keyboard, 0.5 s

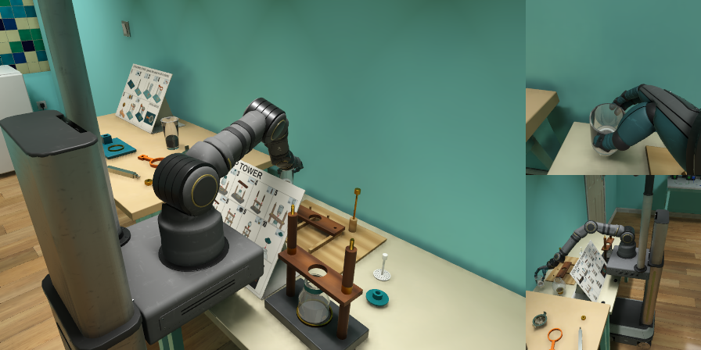R 82 601 1273, -29 77 57, 89 0 45, 49, tips 13 10 105, 17 71 105, 3 71 105. Base. Camera 708, -1 44 90, 100 1 0

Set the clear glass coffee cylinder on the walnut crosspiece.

> d11 r26 s29 e5 x15
